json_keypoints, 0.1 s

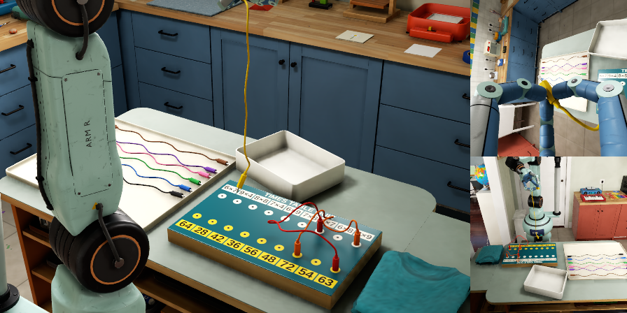R 447 61 1347, 53 63 -57, -35 -44 -82, 10, tips 0 -11 129, 13 6 131, -12 4 130. Base. Camera -538 -620 1669, 71 51 -49, 57 -82 -2
{"arm": {"points": [383.5, -14.7, 1415.1, 452.2, 67.7, 1359.3, 441.6, 54.6, 1334.8], "thumb": [0.0, -11.5, 129.4], "index": [12.9, 6.0, 130.7], "middle": [-12.3, 4.1, 130.1]}, "base": [0.0, 0.0, 0.000]}

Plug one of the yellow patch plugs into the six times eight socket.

{"arm": {"points": [385.8, 31.8, 1403.9, 452.8, 112.2, 1344.4, 445.8, 103.4, 1327.8], "thumb": [0.0, -10.9, 129.3], "index": [4.8, 3.3, 125.7], "middle": [-3.3, 2.1, 124.1]}}
